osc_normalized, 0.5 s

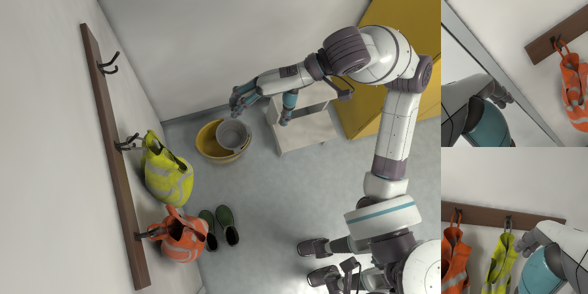R 407 -519 1781, 37 26 -89, 89 -38 26, 110, tips 21 -7 154, 30 124 155, 6 124 155. L 504 -71 1819, 0 0 -100, -100 0 0, 119, tips 21 14 152, 30 -130 154, 6 -130 154. Camera 581 -221 2662, -6 -27 -96, -96 28 -2

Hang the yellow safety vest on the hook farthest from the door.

[0.300, -0.046, -0.144, 0.316, -0.316, -0.314, -0.90, 0.000, 0.000, 0.000, 0.000, 0.000, 0.000, 0.000, 0.000, 0.000, 0.000, 0.000, 0.000, 0.000, 0.000, 0.000, -1.00, 0.000, 0.000, 0.000, 0.000, 0.000, 0.000, 0.000, 0.000, 0.000]
